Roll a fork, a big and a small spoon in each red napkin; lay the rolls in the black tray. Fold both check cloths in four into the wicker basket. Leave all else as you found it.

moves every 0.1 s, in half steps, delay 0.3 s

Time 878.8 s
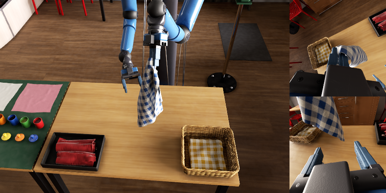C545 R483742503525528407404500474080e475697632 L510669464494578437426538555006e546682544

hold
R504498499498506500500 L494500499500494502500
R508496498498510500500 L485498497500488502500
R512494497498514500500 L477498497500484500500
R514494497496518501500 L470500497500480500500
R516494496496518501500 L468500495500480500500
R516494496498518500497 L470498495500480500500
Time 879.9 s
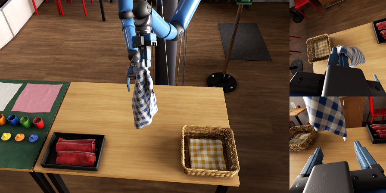C545 R488740502505525403400499495080e467697631 L500669462509578438414538535006e536675543

R516494496500522498500 L470498495500478500500
R516492496500524498500 L470498495500478500500
R515494494500526500500 L470500497500480500500
R515494494502526500500 L470500497500480500500
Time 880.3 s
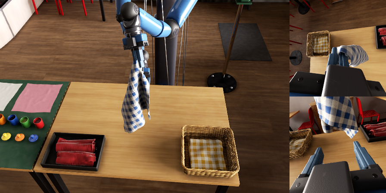C545 R491739501491524403400499509077e465698627 L494669461518578440410538522006e531671542

R516494496501528498500 L472498494498478500500
R516494496501530498500 L472498494499480502500
R516494496504528499500 L472500496500482502500
R512494497504526499500 L477500497500484500500
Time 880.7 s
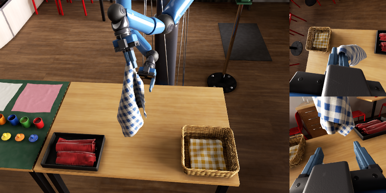C545 R494738500472524407404500529077e466699618 L487669460528578444408538507006e524663540

R507496496504520499500 L483498498500488500500
R506498499504514501500 L489498498500492500500
L494498501
R502498500500502500500
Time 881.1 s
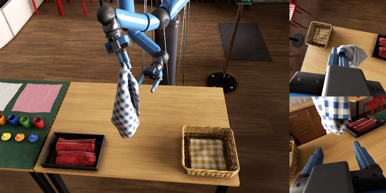C545 R497737499453527416413500549077e474700606 L481669459536578448408538494006e517653537

hold
hold
hold
hold
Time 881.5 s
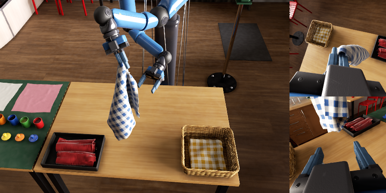C545 R498737498450527418415500552077e475700604 L480669460537578449408538492006e517652537

hold
hold
hold
hold
